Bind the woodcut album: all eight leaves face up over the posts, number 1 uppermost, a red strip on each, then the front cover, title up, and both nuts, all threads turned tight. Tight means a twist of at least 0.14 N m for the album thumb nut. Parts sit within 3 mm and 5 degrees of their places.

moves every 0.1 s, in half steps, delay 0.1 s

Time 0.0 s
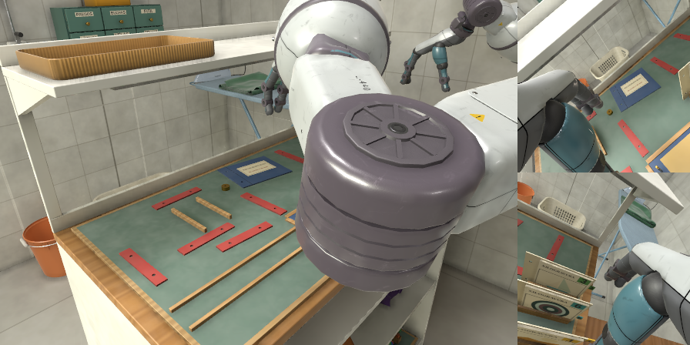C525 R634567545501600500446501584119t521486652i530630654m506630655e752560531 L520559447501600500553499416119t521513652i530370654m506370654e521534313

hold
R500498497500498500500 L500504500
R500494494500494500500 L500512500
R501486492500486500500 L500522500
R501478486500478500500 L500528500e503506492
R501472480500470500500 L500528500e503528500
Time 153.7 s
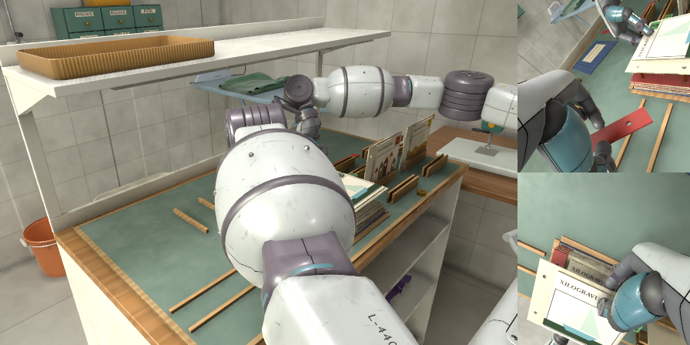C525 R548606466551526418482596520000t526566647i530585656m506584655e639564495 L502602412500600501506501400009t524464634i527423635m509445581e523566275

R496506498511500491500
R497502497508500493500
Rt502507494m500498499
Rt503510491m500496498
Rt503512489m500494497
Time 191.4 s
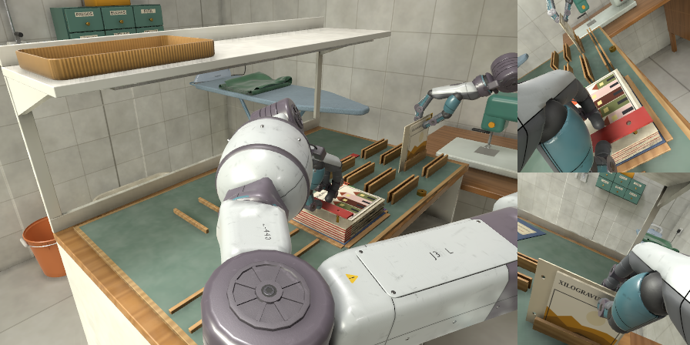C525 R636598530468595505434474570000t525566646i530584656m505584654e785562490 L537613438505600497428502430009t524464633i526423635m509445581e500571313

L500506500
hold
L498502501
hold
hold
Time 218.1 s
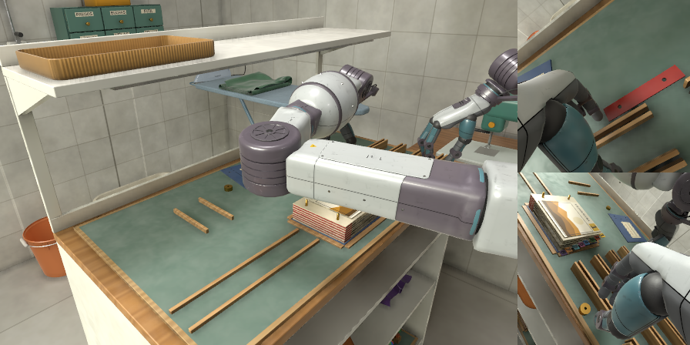C525 R624601475501600499404501528021t521548653i530590655m506589655e758554506 L564619514523594475565466432050t522490653i522394655m509446592e506570413

L508506506
L512502511e508494515
L516500515e509490516
L516498515e510494518
L513494512
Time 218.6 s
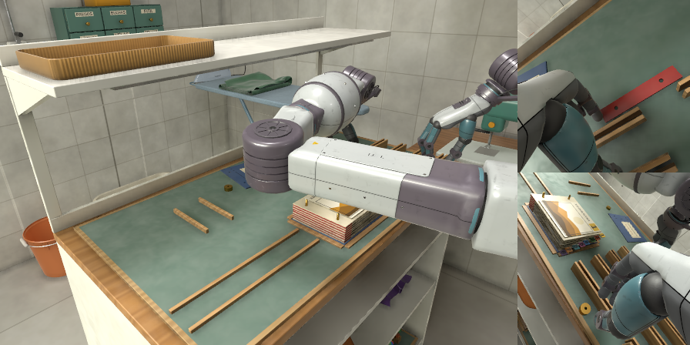C525 R624601475501600499404501528021t521548653i530590655m506589655e757554506 L567619517523594475565466432049t522490653i521394654m509446592e507570416

L507488505
L501482502
L499482498
L499488498
hold
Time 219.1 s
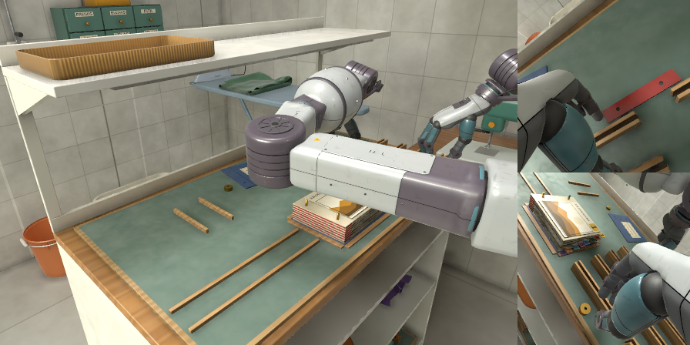C525 R624601475501600499404501528021t521548653i530590655m506589655e757554506 L568616518523594475565466432050t522490653i522394655m509446592e508568418

hold
hold
L501498504501500502500t500498499i500504496
L505498512504500505500t500495495i501507491
L511496522507500508500t501491487i502509486
L514496531512502511500t502489481i502509484
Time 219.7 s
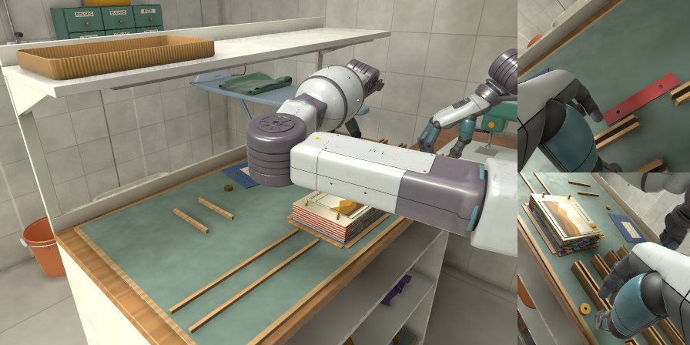C525 R624601475501600499404501528021t521548653i530590655m506589655e757554506 L569615520520595477566469431039t522484649i523402646m509446592e509568419

L519494540515502514500t502492485i502509490
L520494544517500517500t501492492i502510495
L521494545517500517500t500492497i501509499
L520496544517500517500t500490499e521486527
L518500542519500515500t500503500i500501499
